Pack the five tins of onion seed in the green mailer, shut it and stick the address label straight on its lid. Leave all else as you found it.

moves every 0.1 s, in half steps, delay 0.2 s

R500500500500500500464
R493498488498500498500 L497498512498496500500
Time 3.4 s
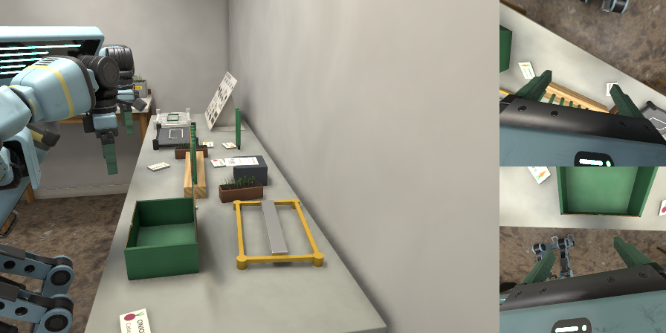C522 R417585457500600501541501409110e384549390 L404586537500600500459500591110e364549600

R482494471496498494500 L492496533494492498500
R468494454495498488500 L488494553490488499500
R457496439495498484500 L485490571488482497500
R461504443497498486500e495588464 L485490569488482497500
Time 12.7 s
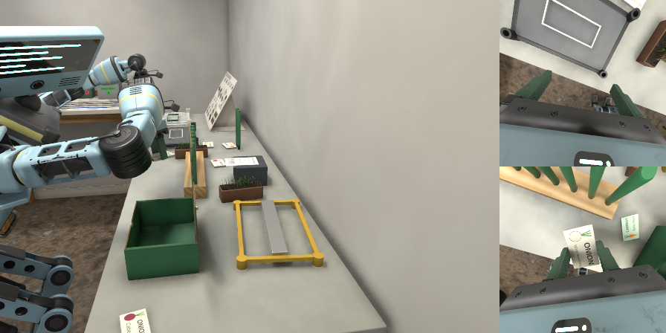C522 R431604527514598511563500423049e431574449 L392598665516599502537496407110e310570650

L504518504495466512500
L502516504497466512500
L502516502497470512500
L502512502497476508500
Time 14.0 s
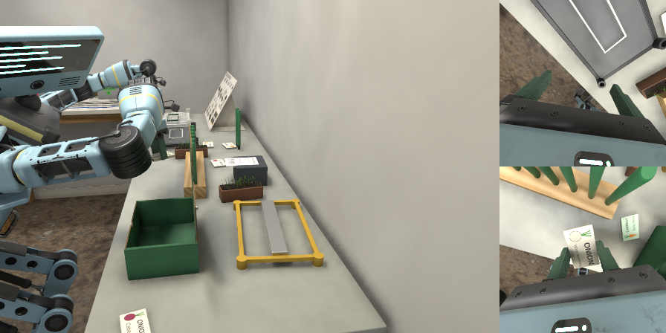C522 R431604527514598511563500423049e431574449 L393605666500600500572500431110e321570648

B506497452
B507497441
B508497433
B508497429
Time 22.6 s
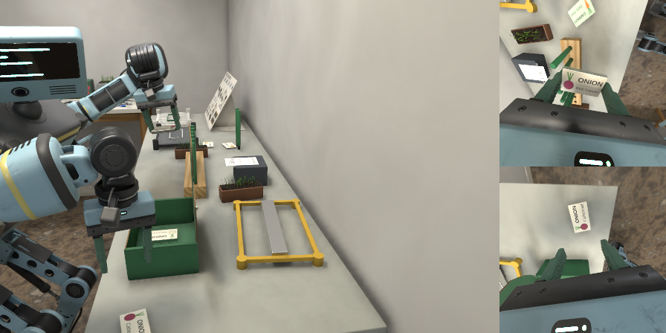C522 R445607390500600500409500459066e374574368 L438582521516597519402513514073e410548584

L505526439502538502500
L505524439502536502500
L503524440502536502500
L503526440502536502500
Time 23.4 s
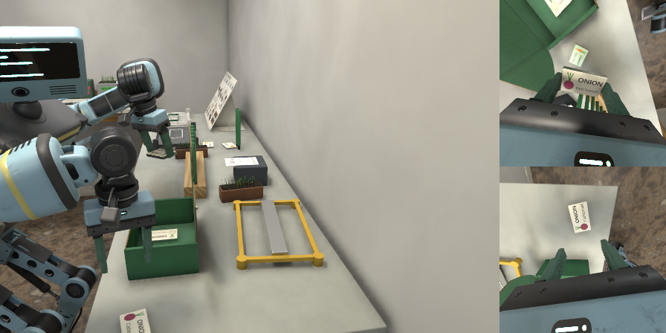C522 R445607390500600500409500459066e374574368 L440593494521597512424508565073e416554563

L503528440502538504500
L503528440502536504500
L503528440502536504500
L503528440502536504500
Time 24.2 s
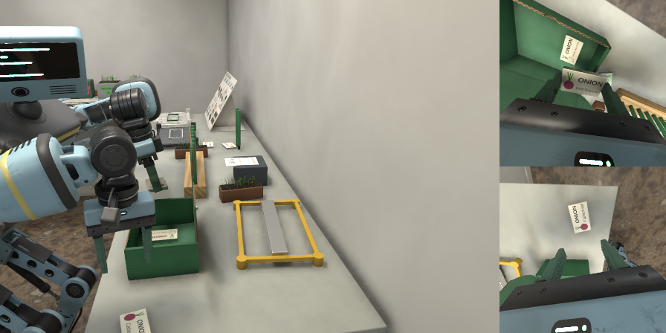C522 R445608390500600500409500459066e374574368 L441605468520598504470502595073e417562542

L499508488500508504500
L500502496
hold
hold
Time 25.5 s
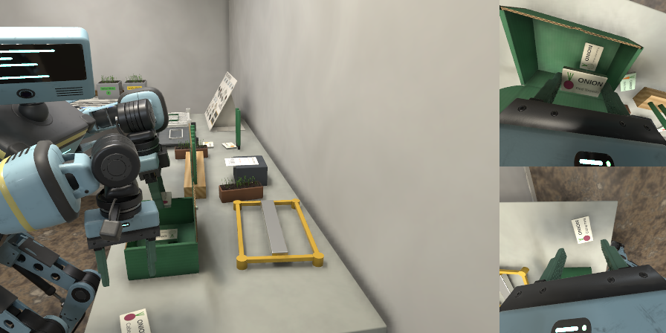C522 R448608382500600500407500462066e377574363 L446608455517599503483500599073e423565529

hold
hold
hold
hold
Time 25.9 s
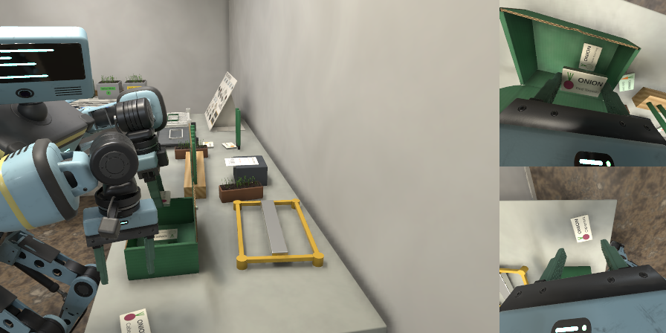C522 R448608382500600500407500462066e376574363 L446608456517599503483500599073e423565529

R502522498500500500508 L500522500
R502548498 L498546500500502500500
R502578496500498500500 L500572500
R502594498 L500584500
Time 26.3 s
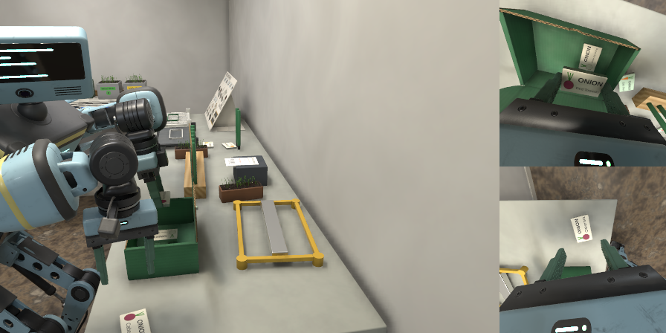C522 R448609382500600500407500462068e376575363 L445610456517598503483500599073e423565530

R500590498 L500580500
R498574500 L500564500
R498556500 L500548500
R500540500 L500536500
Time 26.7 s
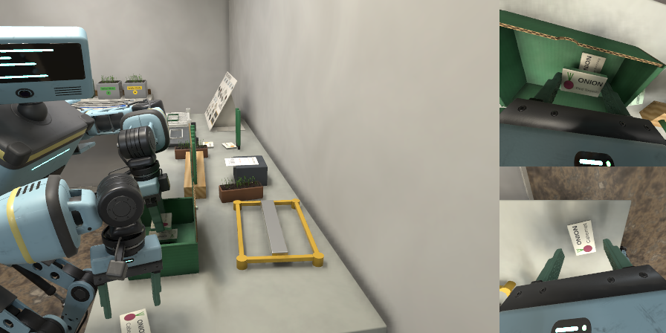C522 R448627382500600500408500461074e375582361 L445626456517599503484500599073e426574531

R500520500 L500520502
hold
hold
hold
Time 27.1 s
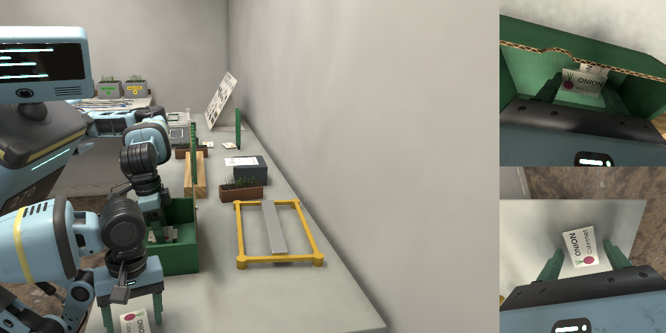C522 R448637382500600500408500462074e374586360 L445635456517599502484500599073e426578531

R502500500500500500465 L500500498502500500512
hold
R500500500
hold
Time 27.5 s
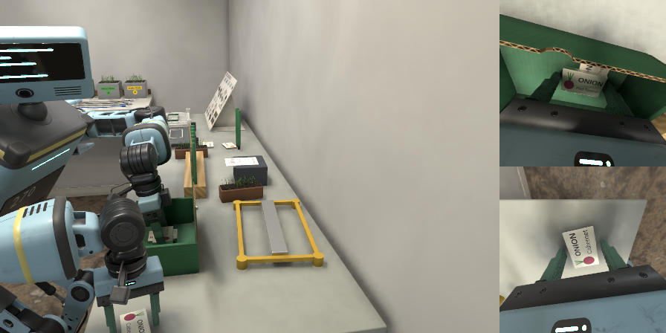C522 R448637382500600500408500462057e374586360 L445635456517598503484500599086e426578531

hold
hold
L500488500
L500466500
R500488500 L500438500
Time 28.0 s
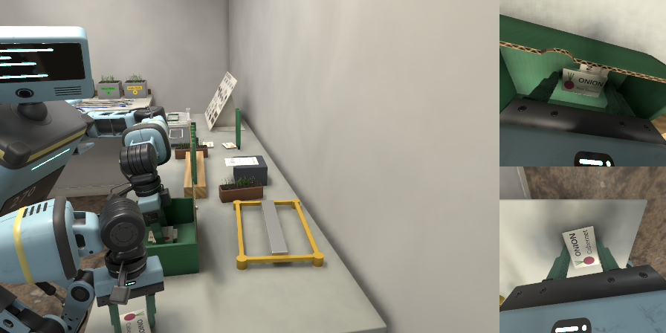C522 R448637382500600500408500462049e374586360 L445635456517598503484500599085e426578530

R500468500e498482500 L500414500
R500440500e500472502 L493404509498496500500
R500416500e506468506 L482402525496486500500
R499404510e511464509 L471412542496476500500
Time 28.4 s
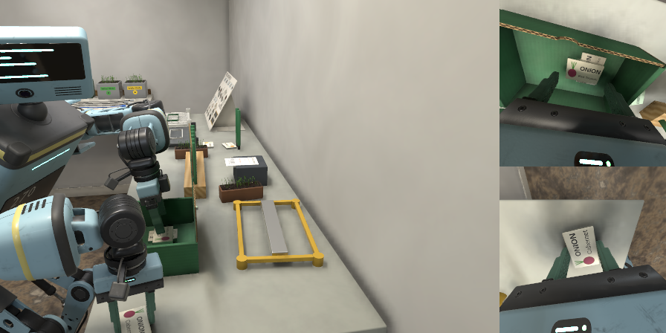C522 R448633382500600500408500462049e374584360 L445622456517598503484500599085e425572530

R494402525500502500500e513464511 L462424553496470500500
R488420549500506500500e511466513 L457428562494466498500
R482454580500508500500 L455434564494464498500
R481480598500508500500 L459438565494464500500
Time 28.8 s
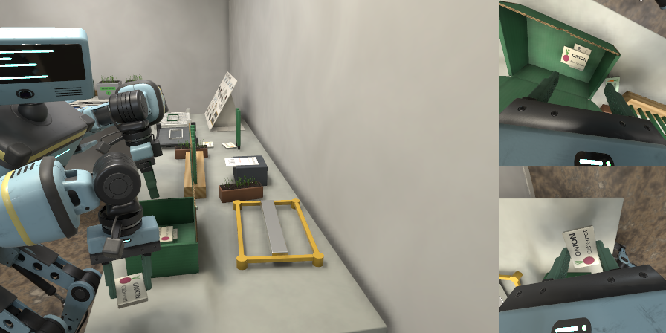C522 R448614384500600500407500462049e376577362 L440603464517599503469503595085e424561538

R484490606502508500500 L463440567494464500500
R488494607502510502500 L471446570494462500500
R492496607500510502500e541484535 L480454574494464500500e485468567
R496500609500508500500e541480541 L490460579494464500500
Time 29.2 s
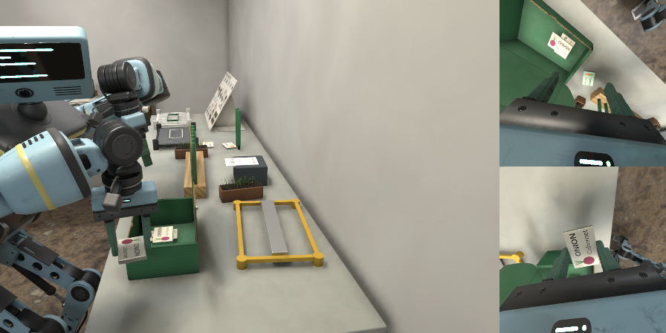C522 R444607404500600500405500468049e380573365 L430589478518598502444508583085e423553552

R498500608502508500500e546486547 L498466582494464500500
R500504606502510500500e548490552 L508474584494464500500
R502506606500510500500 L517480587494464500500
R504510604500508500500 L525488590494464500500
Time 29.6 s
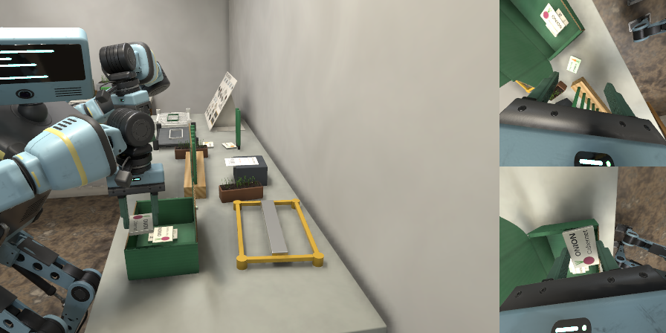C522 R443607427500600500403500474049e390570375 L428580495517598502424512564085e420548568

R508510602502508500500 L531492596494464500500
R509512586502508500500 L536496598496464500500
R507510560 L537498595496464498500e472516576
R503506534500504498500 L537498595496464498500e467514573
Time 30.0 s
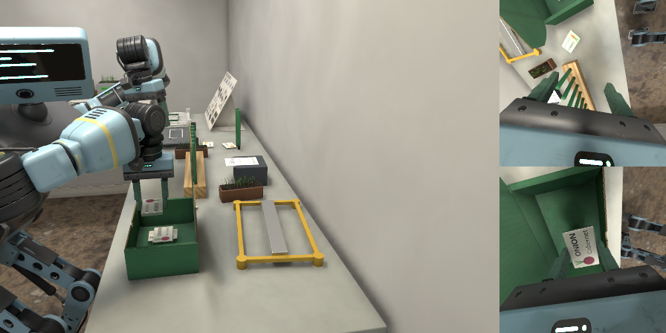C522 R444609450499600500402499481049e400569388 L433576515517599502409515540085e416550586

R501502514 L535496596494464498500
R500502504500500500500 L537496595494464500500
L537498595494464500500
L538498597494464498500
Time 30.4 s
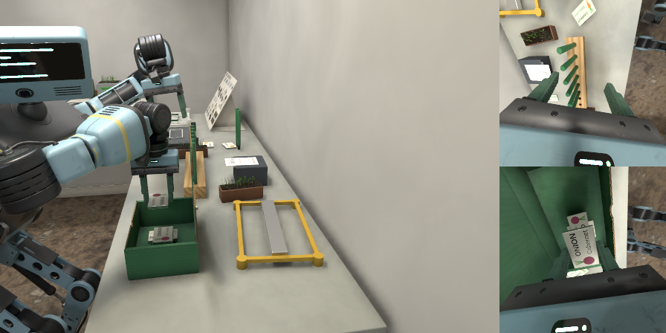C522 R444610459500600500401500485049e404568395 L441576536517599502402516513085e410554601

L536496598494464498500
L538496597496464498500e469514539
L537498595496464498500e470510532
L537496595494464498500e474512528
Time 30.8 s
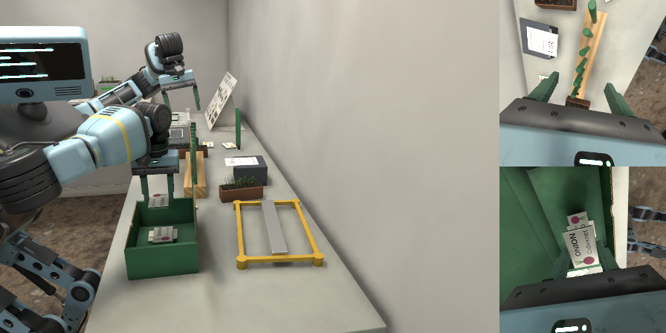C522 R444610459500600500401500484049e404568395 L449575557517599501402517485085e404560612

L538496597494464498500e482512521
L536498598494464498500e485508517
L536498598496464500500e485506513
L535498596496464498500e489502509
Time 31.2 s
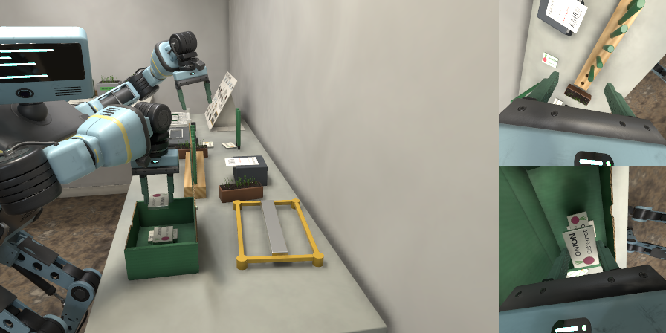C522 R444610459500600500401500484049e404568395 L458574578517599501410516459085e398562618

L531502594494464498500
L525508592494464498500
L519516591496464498500
L513524587496464498500
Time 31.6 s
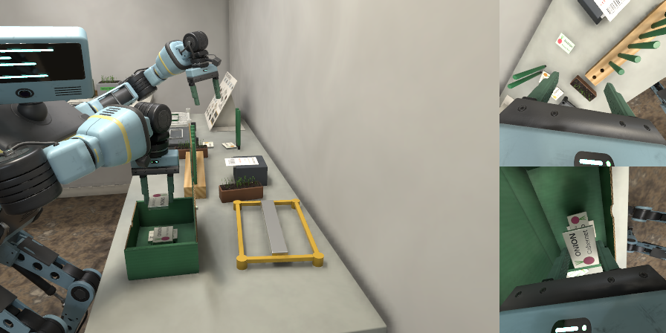C522 R445610459500600500401500484049e404568395 L465574599517599501425513435085e396563621

L506532584494464498500
L498540582494464498500
L492546581494464498500
L486554579496464498500
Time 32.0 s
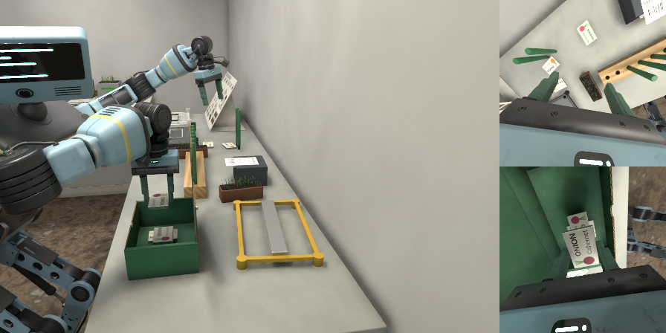C522 R445610459500600500401500484049e404568395 L468579619517599501446510417085e394566623

L480560574496464500500
L474564574494464500500
L474566574494464498500
L473570572494466498500
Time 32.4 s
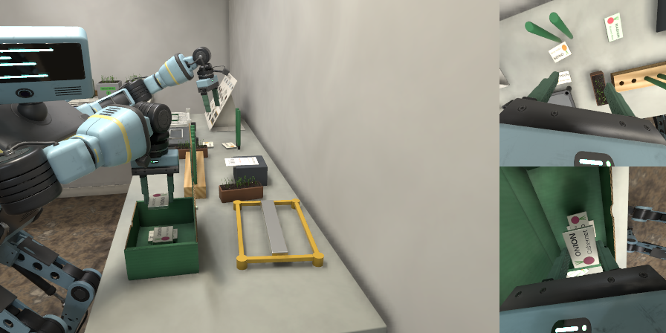C522 R445610459500600500401500484049e404568395 L465591636517599502471507405085e388572629

L473576568494468498500
L477582560496470498500
L484586547496476500500
L490578529498486500500
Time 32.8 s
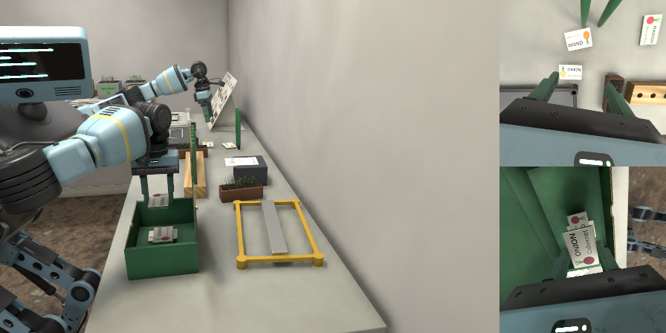C522 R444610459500600500401500484049e404568395 L459606651517599501496502400085e380579634

L495560514
L498536504500498498500
L500516500
L500504500500500500500
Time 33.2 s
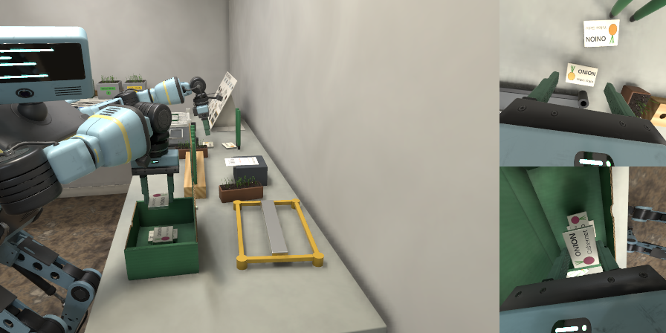C522 R445610459500600500401500484049e404568395 L457623659517599502509500400085e375584636

hold
hold
R504516500 L498516500500496500513
R506536500500498500500 L498534500500494500500
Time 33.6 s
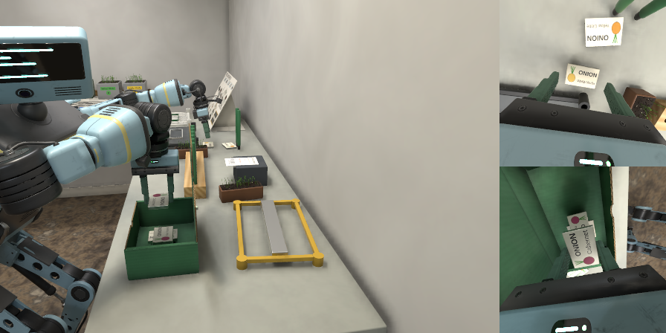C522 R445610459500600500401500484049e404568395 L457625659517598502509500400085e374585636

R506558500 L498544500
R502566500 L498544500500498500500
R500562500 L498538500
R500550500 L500530500
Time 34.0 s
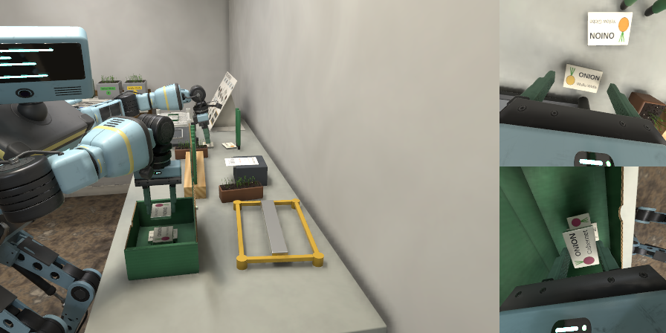C522 R446619459500600500401500483049e405572394 L456632659517598502512500401098e373586637

R500538500 L500516500
R500530500e500508498
R500516500
hold
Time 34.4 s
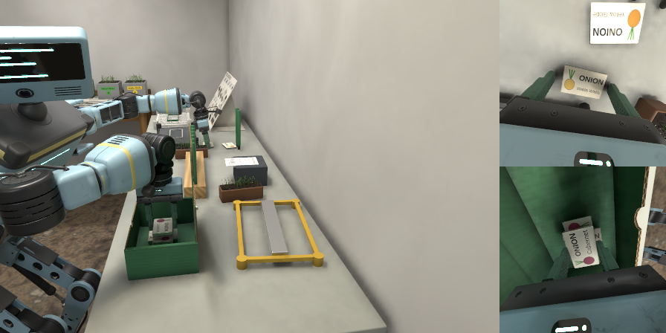C522 R446630459500600500401500483049e405578394 L456638659517598502512500401098e373587637

hold
R500500500500500500517 L500500500500500500465
hold
hold
hold
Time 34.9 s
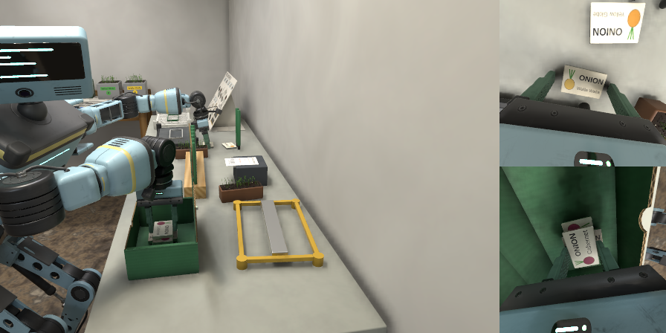C522 R446631459500600500401500483050e405578394 L456637659517598502512500401092e372587637

hold
hold
R500488500
R500470500
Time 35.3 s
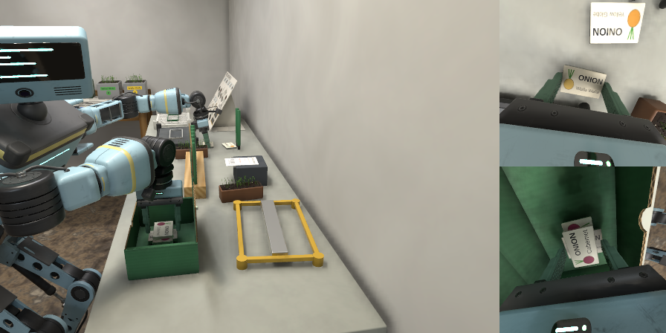C522 R446631459500600500401500483066e405578394 L456637659517598502512500401073e372587637

R500446500 L500488500
R500422500 L500466500
R495414486502502500500 L502438498
R487422467504506500500 L500414498
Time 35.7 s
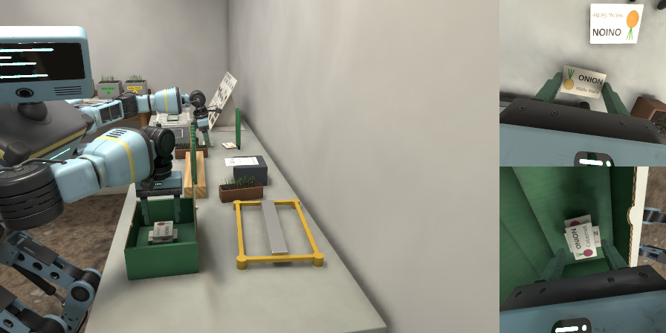C522 R446622459500600500401500483066e405576394 L456636659517599502512500401073e372587637

R481438441504510500500 L495400486
R480454419506512500500e453484435 L487400467
R487464407508512499500e446492430 L478416444
R499470404506514500500 L470438420
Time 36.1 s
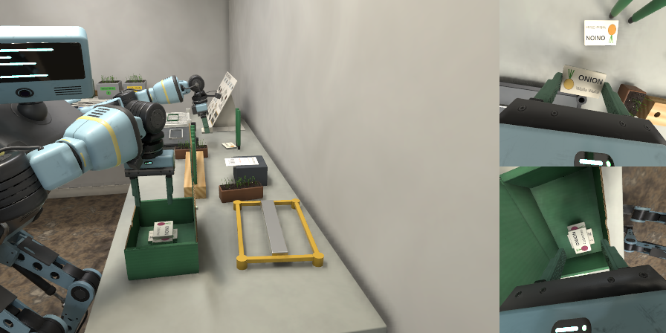C522 R443607450501600503401501489066e401569388 L456617657518598502512500401073e374584636

R509474405506514500500 L465454408
R517478406506514500500 L463462405
R525478406506514498500 L462462401
R529478406506514498500 L462464399
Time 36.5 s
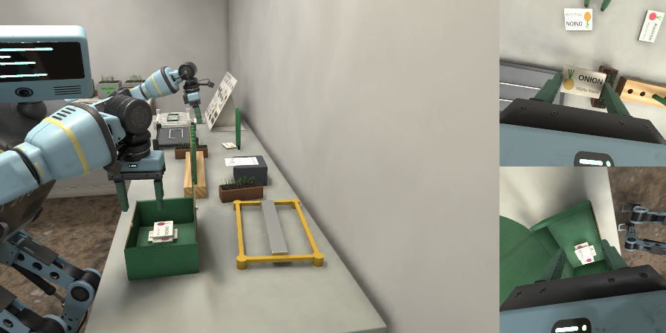C522 R443600429502600508400502499066e390568375 L449603640518598503512501401073e370583637

R533480405506514500500 L462466401
R535480407506514500500e485498489 L466468398
R535482413506514498500e492492495 L470470396
R536484417506512498500e498492500 L474474394
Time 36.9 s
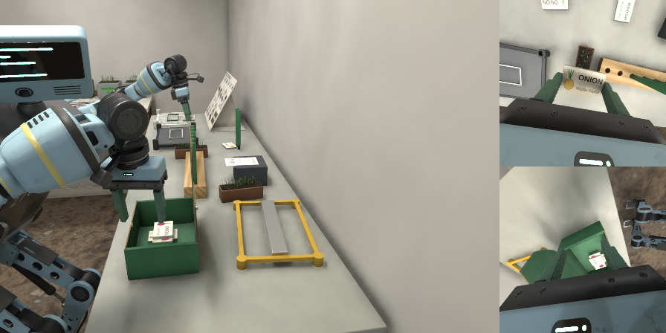C522 R449595408504599514400503509066e383570369 L440595618518598503513501401073e368582638

R533486429506510498500 L477478389e535476485
R524492450504508500500 L481486387e541472483
R514494471 L485490387
R505498490 L489494388498498502500
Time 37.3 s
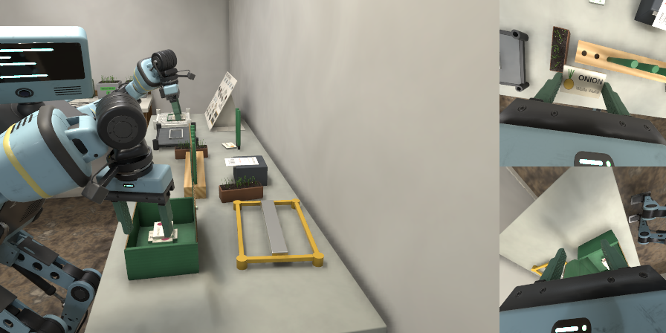C522 R456592392507598518402503518066e383568369 L435590595518598503513501401073e374579636

R502500498 L493498386
L495500386
L497502386498500500500e564464451
L498502390498498500500e564462443
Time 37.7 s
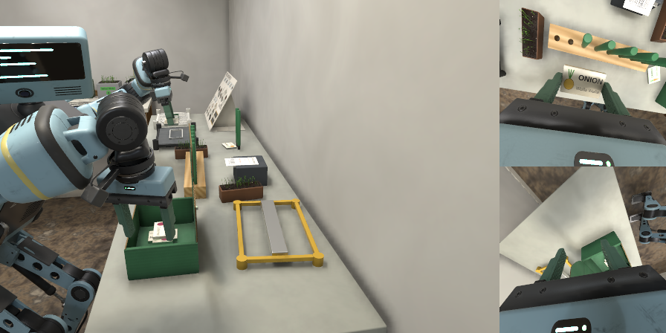C522 R457591389507598518402503519066e384568370 L432589571517598503514501401073e387572629

L497502388e567464433
L497502388e565466427
L498502390e560466419
L498502390498498500500e556468413
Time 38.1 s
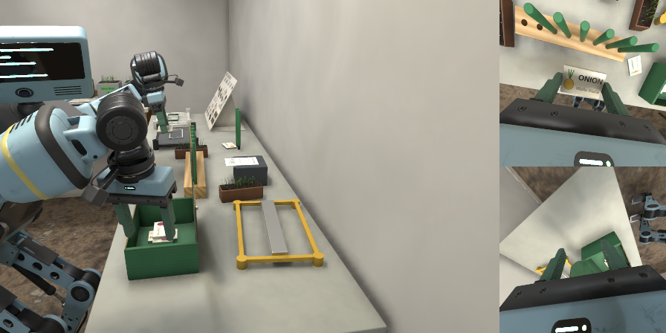C522 R457591389507598518402503519066e384568370 L432589547517598503515501401073e402564616

L499504388e551472408
L501506388e545474404
L504510391
L506514391500498500500
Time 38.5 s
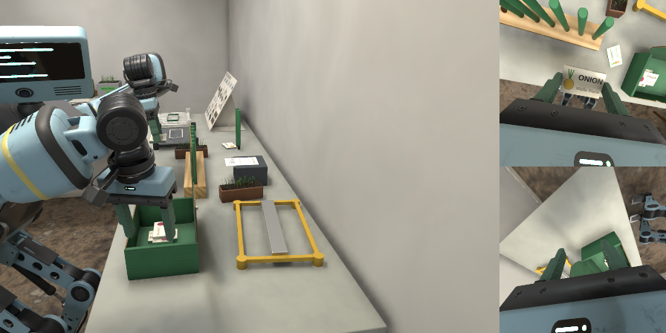C522 R457592389507598518402503519066e384568370 L431590522517599503516500401073e414557597

L510520393
L516526392
L520530396
L522536398
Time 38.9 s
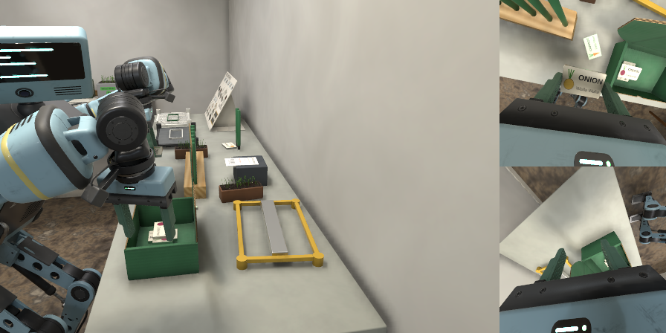C522 R457591389507598518402503519066e384568370 L433593499516599504516501401073e422554575

L527540402
L529542404
L531544405
L531544409
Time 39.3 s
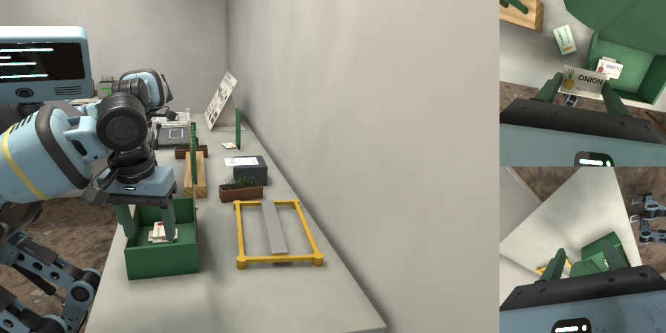C522 R457591389507598518402503519066e384568370 L438601476516599504517501401073e425557553

L526538424
L520526444
L512516467
L507506487
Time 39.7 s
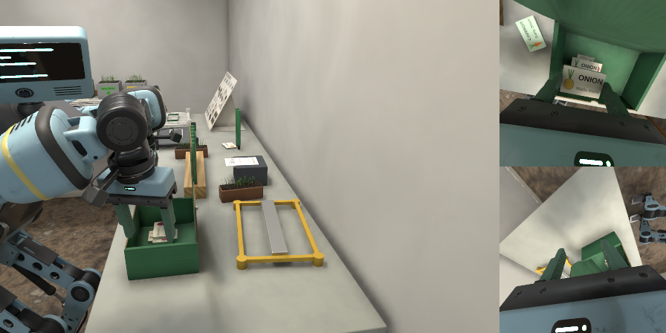C522 R457591389507598518402503519066e384568370 L443610458516599503516501401073e424563534

hold
hold
hold
L496514500
L492532503
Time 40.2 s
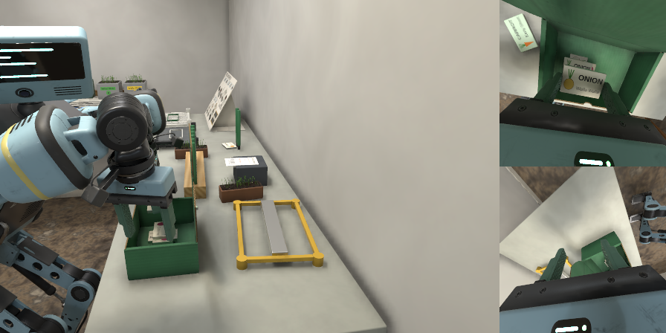C522 R457591389507598518402503519066e384568370 L444612455517599503516500401073e423564529

L492548503
L496556502e506518506
L500552500e506520502
L500544500e506518502
